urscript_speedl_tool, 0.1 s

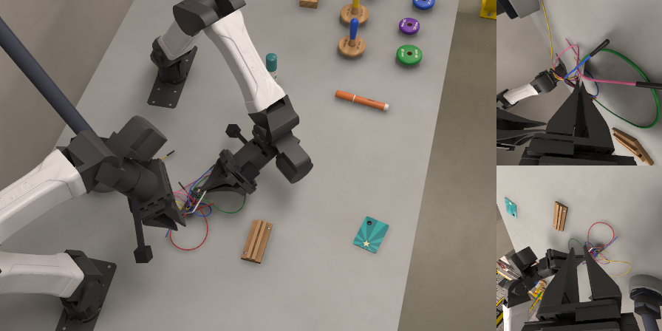R -170 1121 654, 41 90 18, -87 44 -21, 15. L -136 1245 810, -76 44 -48, 62 73 -29, 2. Camera 1278, -3 82 57, 100 4 0

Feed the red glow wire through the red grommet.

speedl(in_tool([0.000, 0.000, 0.000, 0.00, 0.00, 0.00]), a=5) # right
rq_move(204) # right
speedl(in_tool([0.000, 0.000, 0.000, 0.00, 0.00, 0.00]), a=5) # left
rq_move(255) # left
